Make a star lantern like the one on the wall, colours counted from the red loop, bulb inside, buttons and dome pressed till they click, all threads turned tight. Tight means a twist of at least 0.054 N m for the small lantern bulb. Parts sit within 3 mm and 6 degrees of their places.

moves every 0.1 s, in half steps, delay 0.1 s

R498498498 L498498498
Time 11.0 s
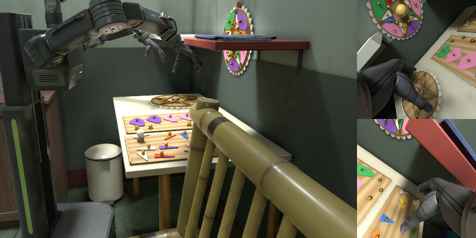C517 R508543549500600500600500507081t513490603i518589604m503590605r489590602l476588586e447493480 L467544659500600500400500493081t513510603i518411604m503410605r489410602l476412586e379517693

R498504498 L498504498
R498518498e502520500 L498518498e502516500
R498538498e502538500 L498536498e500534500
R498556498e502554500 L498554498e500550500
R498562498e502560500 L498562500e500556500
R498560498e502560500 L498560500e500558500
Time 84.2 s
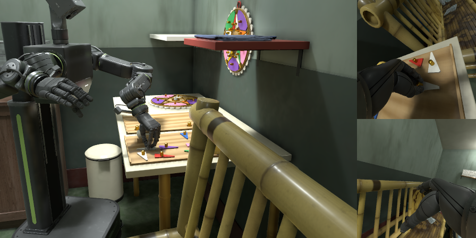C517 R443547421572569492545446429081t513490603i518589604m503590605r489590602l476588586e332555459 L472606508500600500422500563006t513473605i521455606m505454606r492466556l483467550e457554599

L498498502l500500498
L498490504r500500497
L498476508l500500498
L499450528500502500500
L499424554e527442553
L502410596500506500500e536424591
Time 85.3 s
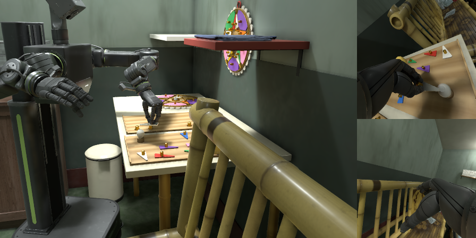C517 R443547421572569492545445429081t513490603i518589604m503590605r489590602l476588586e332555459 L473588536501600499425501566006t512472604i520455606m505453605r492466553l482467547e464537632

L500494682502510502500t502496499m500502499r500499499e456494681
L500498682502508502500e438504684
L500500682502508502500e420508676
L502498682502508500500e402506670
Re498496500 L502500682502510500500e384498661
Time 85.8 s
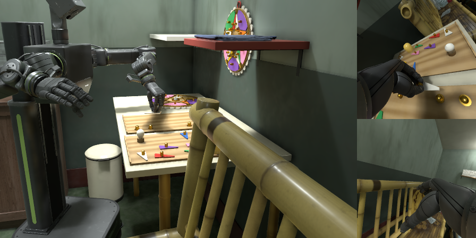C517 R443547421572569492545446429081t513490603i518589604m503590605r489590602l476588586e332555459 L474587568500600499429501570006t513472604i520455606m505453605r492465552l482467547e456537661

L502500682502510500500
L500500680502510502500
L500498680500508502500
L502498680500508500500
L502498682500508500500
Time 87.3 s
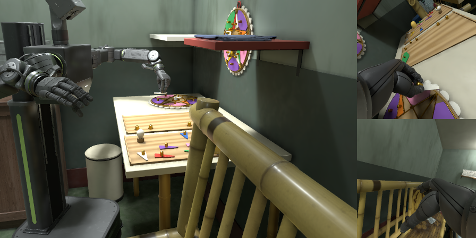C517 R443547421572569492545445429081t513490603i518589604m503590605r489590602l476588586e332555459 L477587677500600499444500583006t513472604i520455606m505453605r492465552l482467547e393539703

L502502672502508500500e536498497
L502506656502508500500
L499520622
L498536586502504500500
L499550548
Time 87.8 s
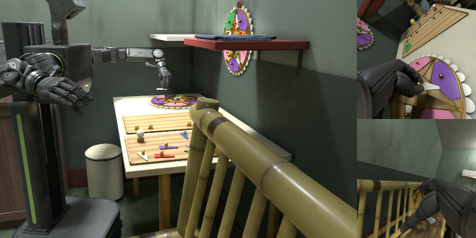C517 R443547421572569492545445429081t513490603i518589604m503590605r489590602l476588586e332555459 L477588705500600499448501585006t513472604i520455606m505453605r492465552l482467547e399539702

L499558524
L498550510
L498536504
L500520502
L500510500
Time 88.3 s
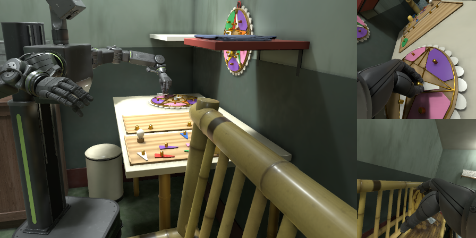C517 R443547421572569492545445429081t513490603i518589604m503590605r489590602l476588586e332555459 L477598711499600500449500586006t513472604i520455606m505453605r492465552l482467547e404540701

hold
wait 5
L498498498
Lt500496499m500501500
hold
hold
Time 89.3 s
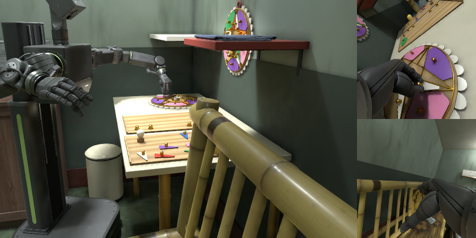C517 R443547421572569492545445429081t513490603i518589604m503590605r489590602l476588586e332555459 L477599711499600500449500586006t513472604i520455606m505453605r492465552l482467547e404540701

L498508498
L498516496
L498522496500498500500
L498522496
L498520498
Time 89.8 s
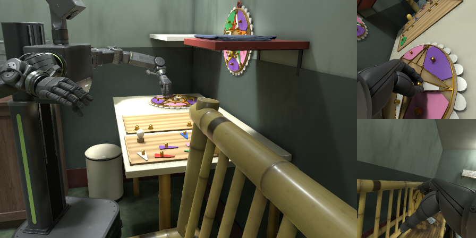C517 R443547421572569492545445429081t513490603i518589604m503590605r489590602l476588586e332555459 L477602711499600500448500586006t513472604i520455606m505453605r492465552l482467547e404540701

L498514498
L498510500
hold
hold
hold
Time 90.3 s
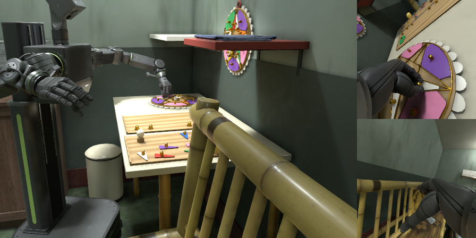C517 R443547421572569492545445429081t513490603i518589604m503590605r489590602l476588586e332555459 L477604711499600500448500585006t513472604i520455606m505453605r492465552l482467547e404541701

hold
Lt500498500i500501500m500501500
L500498498t501500500i500500501m500501500
Lt500501500i500499500m500499500
Lt500502500i500498500m500498500
L498498500t500502500i500497500m500497500
L498496500t500503500i500496500m500496500
L498488500t500508500i500487500m500491500r500500501l500500501
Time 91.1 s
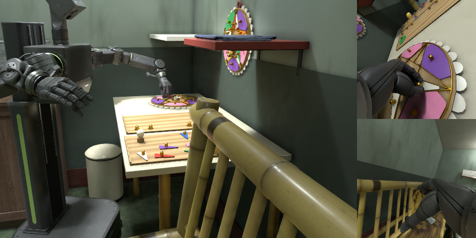C517 R443547421572569492545445429081t513490603i518589604m503590605r489590602l476588586e332555459 L477604711499600500448500585010t513474605i521453606m505451606r492465552l482467547e404541701

L496476496t500509500i500487500m500489500r500500502
L490450480500496500500t500506500i499490499
L481426456500492500500t500502500i499496499r500500502l500500501
Re502500500 L468404423500486500500m500499500l500500501e408494512
L455394391500480500500l500500501e392500509
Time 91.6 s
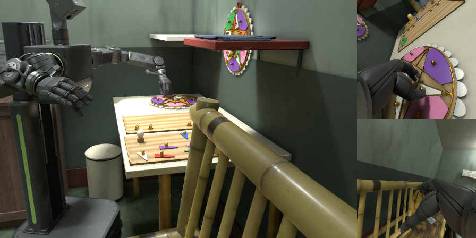C517 R443547421572569492545445429081t513490603i518589604m503590605r489590602l476588586e332555459 L476596707499600500446499584031t512483605i520439605m505439606r492465554l482467549e396539703

L445402369500474498500r500501501l500500501
L441422355498472498500i500501500
L438450351498470498500
L438474349496470500500
L438488351496472500500e438498489
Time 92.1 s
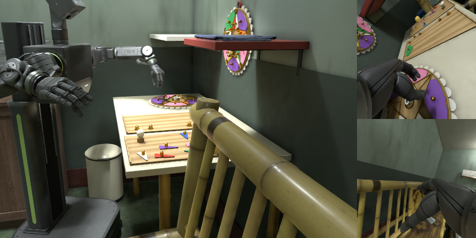C517 R443547421572569492545445429081t513490603i518589604m503590605r489590602l476588586e332555459 L467581684500600501433499574031t512482605i520440605m505439606r492466555l482467550e379539703

L441496357496474500500e452496491
L451506379496478500500e470496495
L462514407496484500500e484494498
L477518441498490500500e492496500
L487518470e496498500
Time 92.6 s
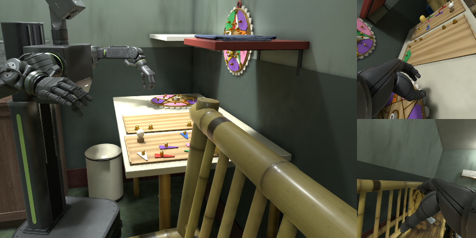C517 R443547421572569492545445429081t513490603i518589604m503590605r489590602l476588586e332555459 L456581658500600501421500562031t512482605i520440605m505439606r492466555l482467550e370538701

L494514488498498500500
L498508496
hold
hold
hold
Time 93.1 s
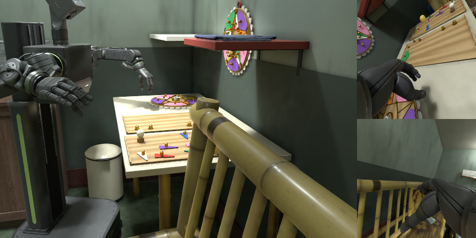C517 R443547421572569492545445429081t513490603i518589604m503590605r489590602l476588586e332555459 L455583655500600500420500560031t512482605i520440605m505439606r492466555l482467550e370538701

hold
hold
L500502500
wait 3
B501500499
B509498489
B523493472
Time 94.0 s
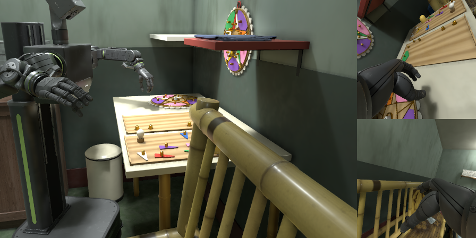C517 R443547421572569492545445429081t513490603i518589604m503590605r489590602l476588586e332555459 L455583654500600500420500560031t512482605i520440605m505439606r492466555l482467550e370538701

B535489456
B541487449
B538489453
B527492467
hold
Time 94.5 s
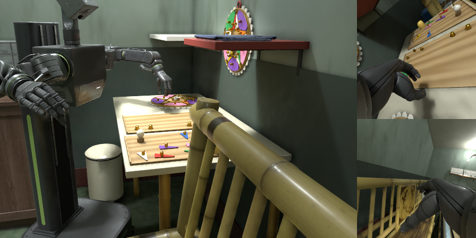C517 R436548403569570482534446423081t513490603i518589604m503590605r489590602l476588586e332555457 L483584632500600500430500571031t512482605i520440605m505439606r492466555l482467550e405538691

hold
hold
hold
hold
hold
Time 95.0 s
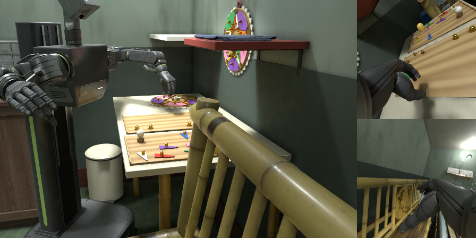C517 R434547401569569480532445423081t513490603i518589604m503590605r489590602l476588586e331555457 L486583628500600500432500573031t512482605i520440605m505439606r492466555l482467550e410538689

hold
hold
hold
hold
E503500
E521500
